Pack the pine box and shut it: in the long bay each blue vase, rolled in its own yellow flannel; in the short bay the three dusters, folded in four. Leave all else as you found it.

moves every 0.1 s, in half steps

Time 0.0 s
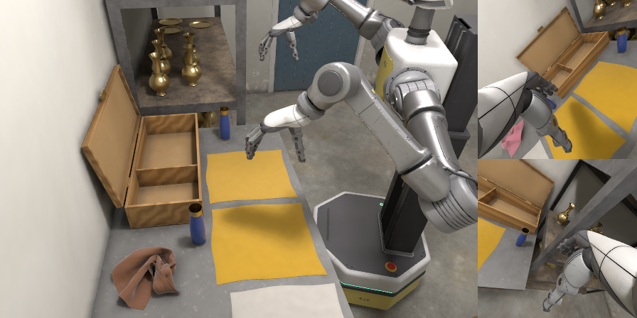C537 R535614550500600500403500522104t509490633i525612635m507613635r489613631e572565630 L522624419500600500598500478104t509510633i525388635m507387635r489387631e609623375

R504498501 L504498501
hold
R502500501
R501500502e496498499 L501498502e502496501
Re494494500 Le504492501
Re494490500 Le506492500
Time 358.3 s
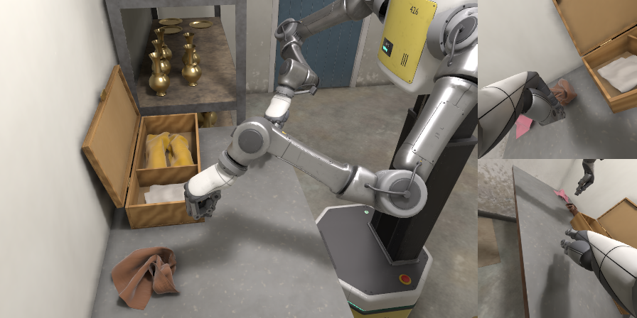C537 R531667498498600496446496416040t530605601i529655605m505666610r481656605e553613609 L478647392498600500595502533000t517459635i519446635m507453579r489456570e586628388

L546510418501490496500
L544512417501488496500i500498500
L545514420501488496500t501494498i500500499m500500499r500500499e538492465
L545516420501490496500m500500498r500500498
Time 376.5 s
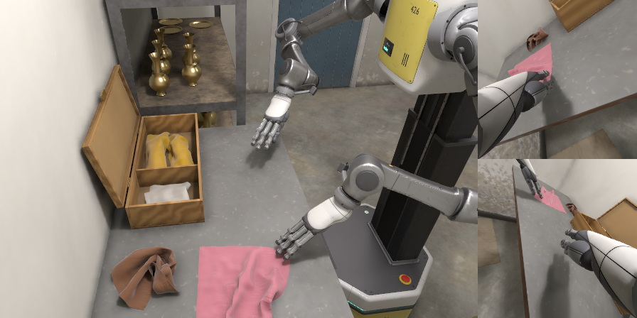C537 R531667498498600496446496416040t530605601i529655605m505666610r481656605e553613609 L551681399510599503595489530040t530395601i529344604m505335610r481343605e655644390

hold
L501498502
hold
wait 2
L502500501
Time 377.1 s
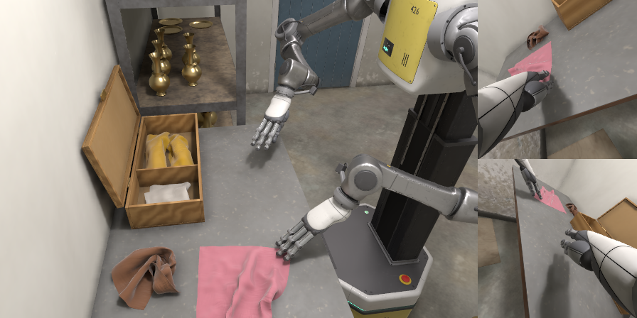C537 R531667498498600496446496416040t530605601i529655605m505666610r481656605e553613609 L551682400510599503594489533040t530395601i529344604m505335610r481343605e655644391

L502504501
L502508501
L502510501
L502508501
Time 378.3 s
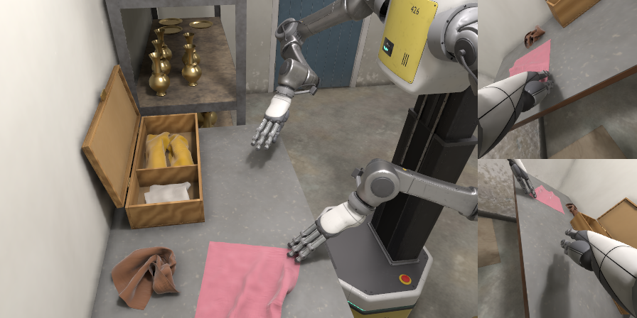C537 R531667498498600496446496416040t530605601i529655605m505666610r481656605e553613609 L560684398510600502596490525041t530395601i529344604m504333608r481343605e665641389

L550500492501512498500
L548500492501510498500m500505505
L546500493501508498500
L537502495501508498500
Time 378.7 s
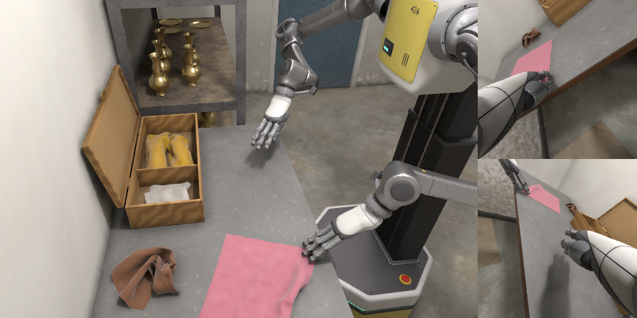C537 R531667498498600496446496416040t530605601i529655605m505666610r481656605e553613609 L570684396509600501598491518040t530395601i529344604m504334610r481343605e676634387

L526502497
L515500498501504496500
L506500500501502496500
Lm501504505
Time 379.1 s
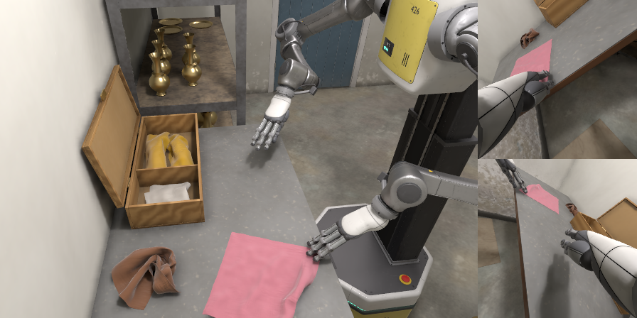C537 R531667498498600496446496416040t530605601i529655605m505666610r481656605e553613609 L572684396510600501598490516040t530395601i529344604m504334610r481343605e679631386

L502502501
hold
R499498496 L502502501
R496498486500498500500
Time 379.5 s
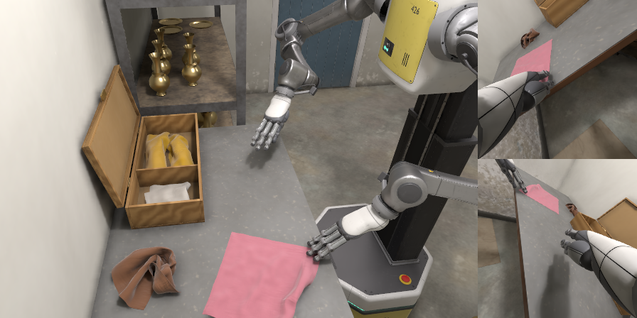C537 R531667497498600496446496416040t530605601i529655605m505666610r481656605e553613608 L572684396510600501598490516040t530395601i529344604m505334610r481343605e679631386

R490500470502494499500
R483500451502490499500
R476500434502488499500
R471500422504486499500 Lm500505505
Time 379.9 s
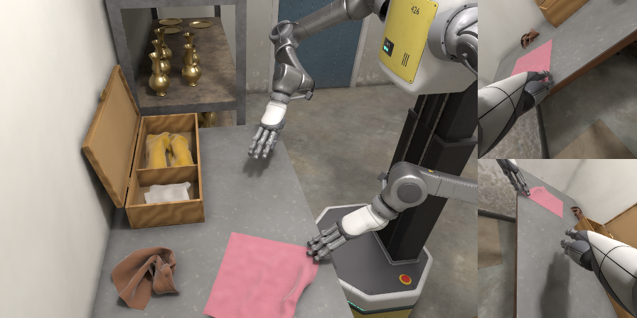C537 R527668485499600499453499412040t530605601i529655605m505666610r481656605e546612599 L572684396510600501598490516040t530395601i529344604m505334610r481343605e679631386

R469500415504484499500
R470502414504482499500
R469504415505484497500e454470409
R469504415502484499500 Lm500504504
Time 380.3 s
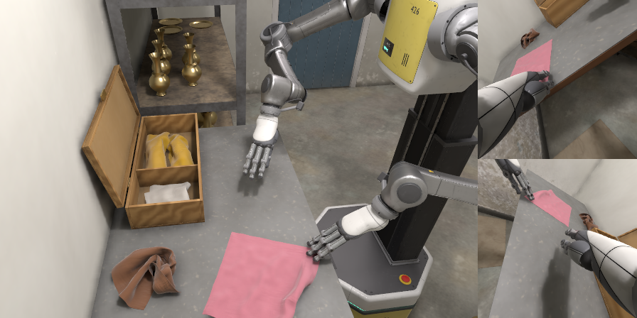C537 R520669467501600503464504407040t530605601i529655605m505666610r481656605e535607579 L572684396509600501598491516040t530395601i529344604m505335610r481343605e679631386

R469506417502484499500
R469506415502484499500
R467508410502486501500
R463512407502486501500
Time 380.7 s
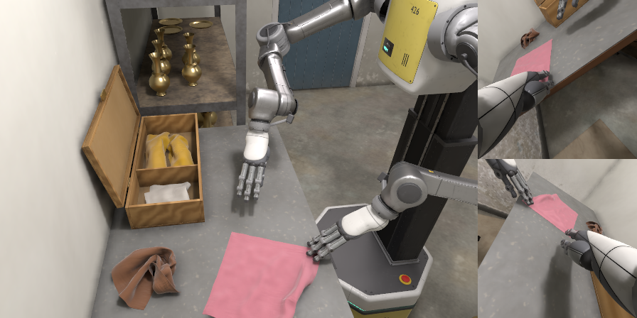C537 R513671448502600506475507403040t530605601i529655605m505666610r481656605e530602558 L572684396510600501598490516040t530395601i529344604m505334610r481343605e679631386

R463516409502486501500 Lm500504505
R465520414502486501500
R473526431499488502500
R483532453499492502500
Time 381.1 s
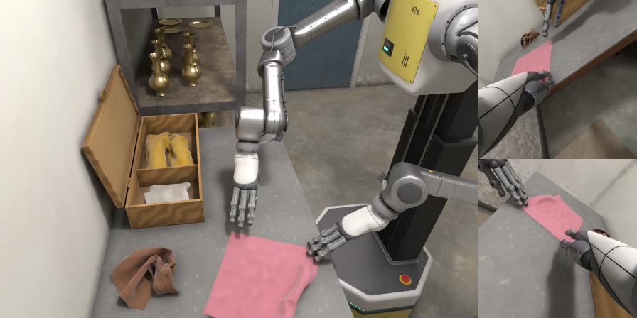C537 R506677431502600509485509402040t530605601i529655605m505666610r481656605e532599534 L572684396509600501598491516040t530395601i529344604m505334610r481343605e679631386

R490532476499496502500
R495528490
R499520498
hold
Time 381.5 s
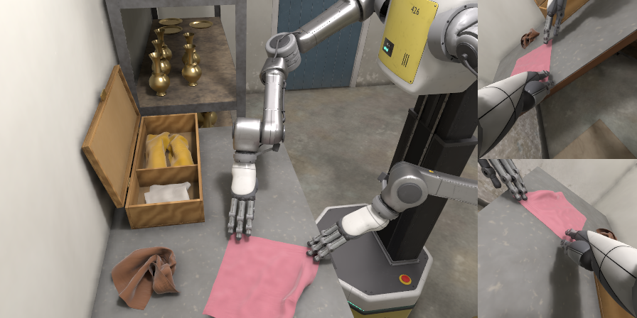C537 R505682428501600509486509401040t530605601i529655605m505666610r481656605e536601527 L572684396509600501598491516040t530395601i529344604m505334610r481343605e679631386

hold
hold
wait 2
R501498504
R501496504500498500500
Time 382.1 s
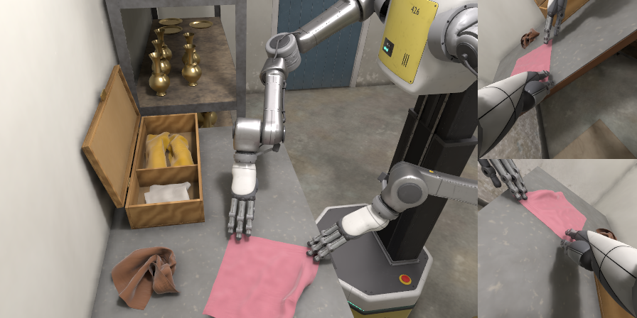C537 R505682428501600508486508401040t530605601i529655605m505666610r481656605e536601527 L572684396509600501598491516040t530395601i529344604m505334610r481343605e679631386

R501496504
Lm499505505
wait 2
R501500502
R502504501
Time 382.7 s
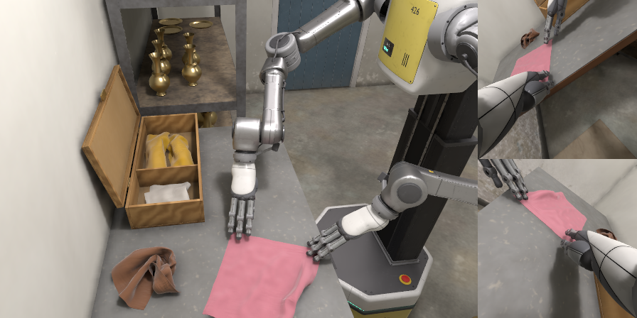C537 R505682428501600508487509401040t530605601i529655605m505666610r481656605e536601527 L572684396509600501598491516040t530395601i529344604m505335610r481343605e679631386

R504508501
R504510501 Lm500504505
R501508502 L502500501
R501504502
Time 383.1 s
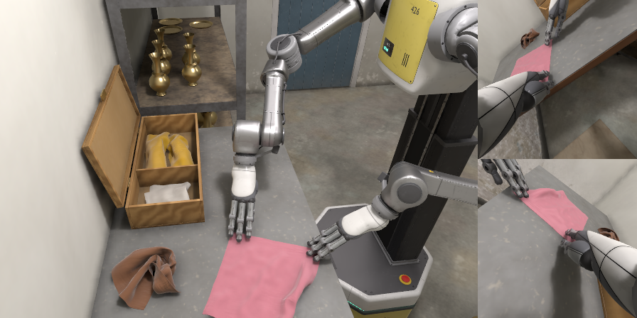C537 R505684428501600508487509401040t530605601i529655605m505666610r481656605e537602526 L572684396509600501598491516040t530395601i529344604m505334610r481343605e679631386

R506502508500504500500
R514502515500508500500 L502502499501504496500m499504504
R520500523500510500500 L506502495501508496500
R523500528502512501500m500498502 L506500494501512498500
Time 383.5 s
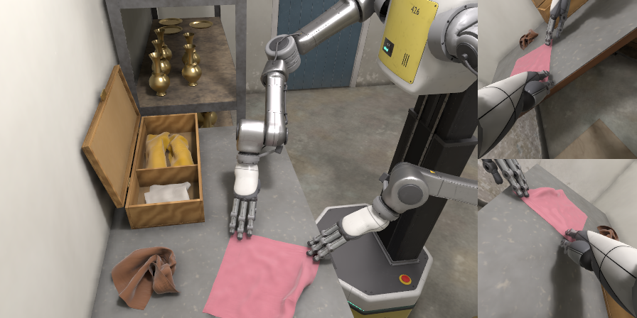C537 R507685431501600508482508402040t530605601i529655605m505667609r481656605e536604531 L572684395510600501599490513040t530395601i529344604m504334610r481343605e680630385

R527500529502514501500 L504500493501514498500
R531500530500516500500m500497503 L504502493502514499500m501504504
R534502533501516498500 L505502491501514496500
R538504534501518498500 L505500491501516496500m502503503
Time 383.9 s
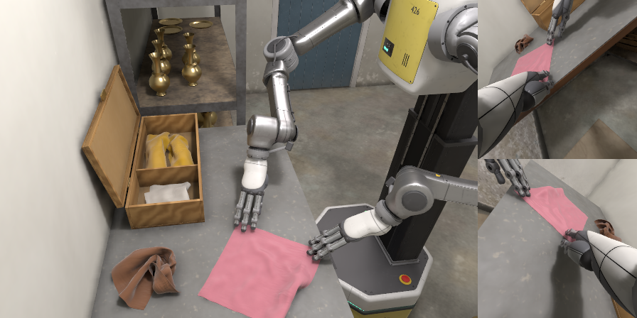C537 R513685437502600507471508405040t530605601i529655605m505667609r481656605e536609541 L573684393510600500600490503040t530395601i529344604m503335610r481343605e680625380

R542504534502518499500m500497503 L503500490501516498500m503503504
R544504534502520499500 L503502489501518498500
R546504533502520499500m500496505 L503502489501520498500
R549504532502522499500 L503500489501520498500
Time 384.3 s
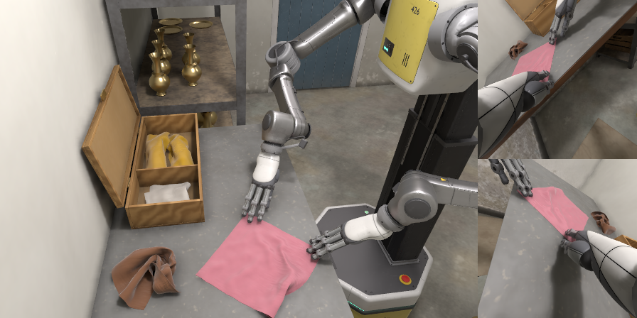C537 R522685443503600507458507410040t530605601i529655605m504667607r481656605e539617550 L573684390509600499599491489040t530395601i529344604m504334610r481343605e679618373

R551504530502522499500m500495506 L503500489501518498500m502503503
R554504529502522499500 L502502488501520498500
R556504528502522499500m501494507 L502502488501520498500
R558504524502520499500 L500500487499520498500
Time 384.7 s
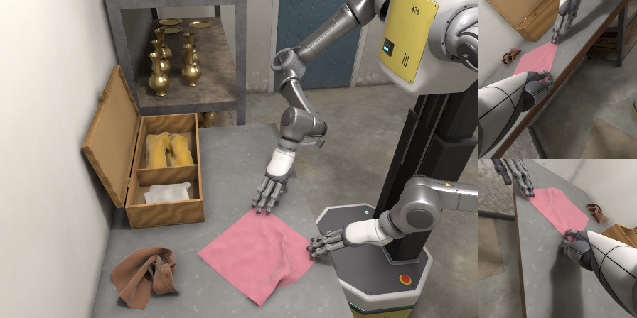C537 R531685448504600505445506417040t530605601i529655605m504667608r481656605e546626556 L574684388509600498597491477040t530395601i529344604m505335610r481343605e677610367

R557504519505520497500m501494507 L500500487499520498500
R557504517505522497500 L497500489501520498500
R556504515503522497500m500493508 L498500487501518498500
R555504510503520497500 L496500486501518498500m501503503
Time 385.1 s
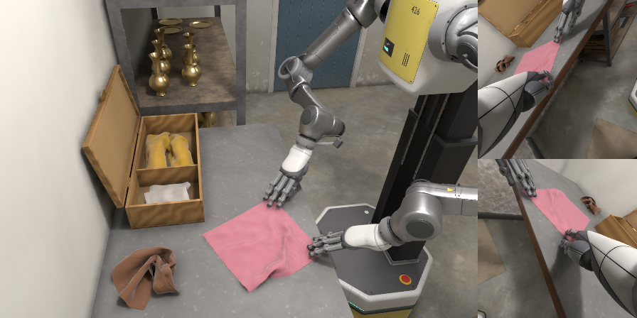C537 R544685452505600504431506428040t530605601i529655605m505667609r481656605e553634557 L573684384508600497592491462040t530395601i529344604m505334610r481343605e672602360

R555504506505518497500m500493508 L494500486499518498500
R551504503505518497500m500492508 L494500486499518498500
R550506501503518497500m501492508 L495500488501516498500m500502503
R549504498503518497500 L495500488501516498500
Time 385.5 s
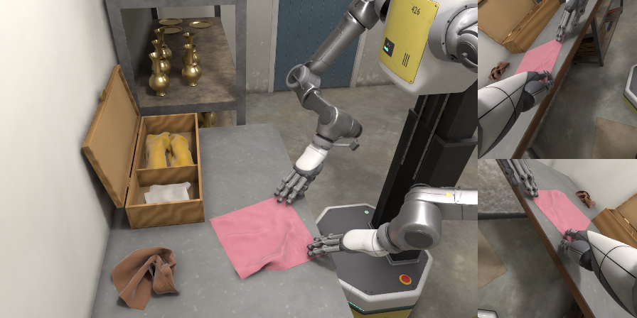C537 R554685452505600503422506437040t530605601i529655605m504666609r481656605e561640555 L572684381507600496587492451040t530395601i529344604m506335610r481343605e666594355

R544504499504516495500 L495500488499514498500
R540504498504514495500m501493508 L495500490499512498500m500503503
R537506496506512495500m501493508 L494500492499512498500m499503503
R533504495505510497500 L494500492499510498500
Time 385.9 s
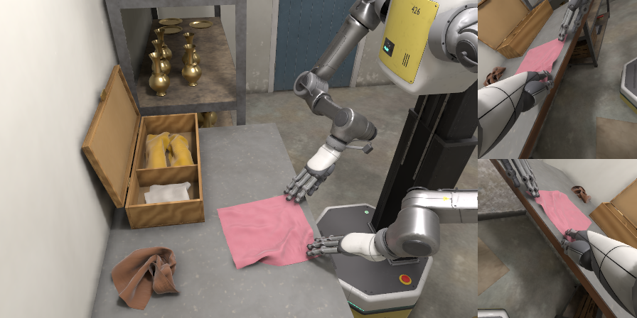C537 R563685451506600503415506448040t530605601i529655605m505667609r481656605e568645550 L570684379507600496581492442040t530395601i529344604m506334610r481343605e661589352

R524504497503508497500 L497500495499508498500
R513504500
Rm501492508 Lm499503503
Lm499503503
hold
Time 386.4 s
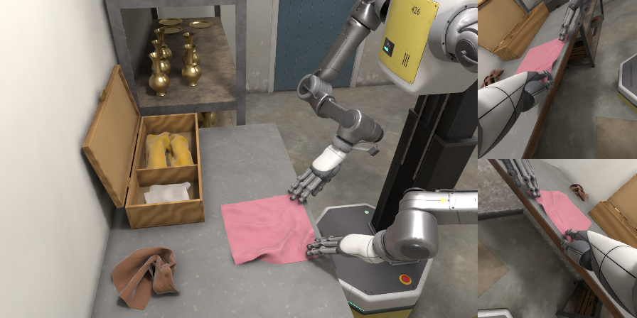C537 R566685451505600503413506452040t530605601i529655605m505666610r481656605e571646548 L570684378507600495579492439040t530395601i529344604m505334610r481343605e659588351

R503500503m500492508 L502492501
R503494503 L502480501
R501480502 L501466502500498500500
R501464502m500495505 L501454504501494502500m500498498
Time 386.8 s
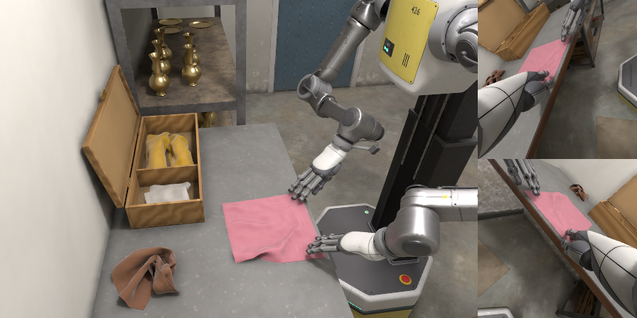C537 R566683451506600503413507451037t530605601i529655605m505660616r481656605e570646548 L570681378507600495579491439039t530395601i529344604m504337613r481343605e659584350

R500456500499500502500m500501499e487490488 L501452504503488509500
R500456500495502511500m500506494e486490490 L500456508506480516500
R496460499490502518500m500507493 L497464511508474521500
R491464495490502520500 L491468516508474521500
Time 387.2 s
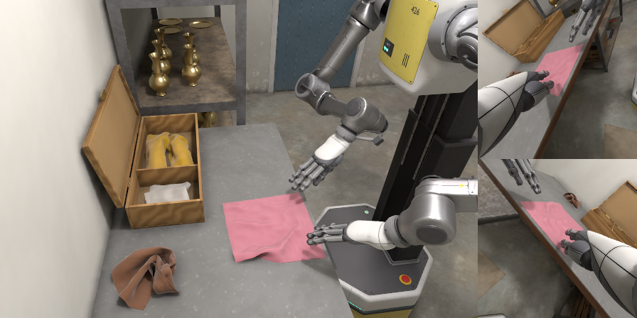C537 R565674450499600499412499452038t530605601i529655605m505663612r481656605e568644547 L568672379497600500587502451040t530395601i529344604m504335611r481343605e668583352

R483468493490504520500 L487472521508474521500
R476472491489504522500 L482478526508472523500
R472476487489504522500 L479482529508472523500
R469480484489504522500 L475484534508474523500
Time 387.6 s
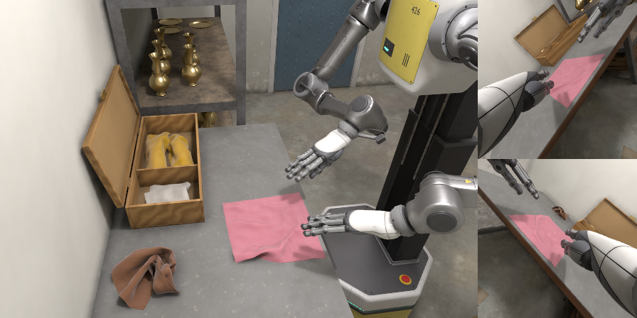C537 R560668447484598492412482456039t530605601i529655605m505665611r481656605e566643546 L564667384481598504593519470040t530395601i529344604m504335611r481343605e681602364

R465486483492504520500e482486490 L474488536508474523500
R465492485492502519500 L474492536506476521500
R470496489492502514500 L476496530504482516500
R480498492493502508500 L483498522503490509500
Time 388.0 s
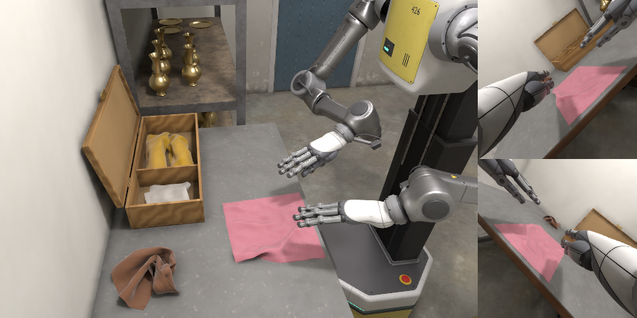C537 R552666444471595486415468459039t530605601i529655605m505665611r481656605e563641545 L558665391466594504593534487040t530395601i529344604m504335611r481343605e685624383

R491498495496500505500 L493500515503494505500
hold
L501498502499500502500
R501498502
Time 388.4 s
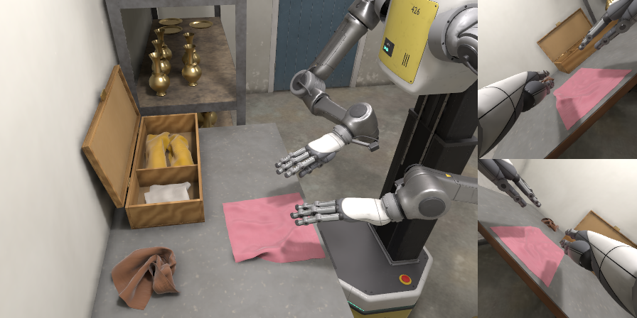C537 R550666443469594485415465459039t530605601i529655605m505665611r481656605e563640545 L556665392464593504593536490040t530395601i529344604m504335611r481343605e685628386

hold
Lt499503503i499501501m500501501
Lt496518516i496510511m500519515r500510509
Lt488553533i491525522m500576523r502552525
